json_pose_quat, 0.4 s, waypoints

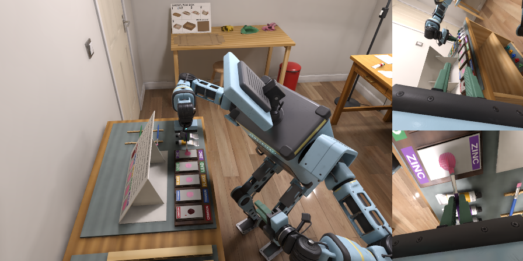R 369 -332 86, -9 -16 -98, 87 -49 0, 8. L 416 231 192, -13 -97 -21, -12 22 -97, 28. Base. Camera 887 565 972, -42 -65 -63, -83 55 -1
{"right": {"position": [0.369, -0.332, 0.086], "rotation": [0.049, 0.859, 0.503, -0.079], "gripper": 0.008}, "left": {"position": [0.416, 0.231, 0.192], "rotation": [0.089, 0.006, -0.777, 0.623], "gripper": 0.028}, "base": [0.000, 0.000, 0.000]}

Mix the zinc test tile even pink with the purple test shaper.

{"right": {"position": [0.376, -0.307, 0.085], "rotation": [0.049, 0.859, 0.503, -0.080], "gripper": 0.007}}
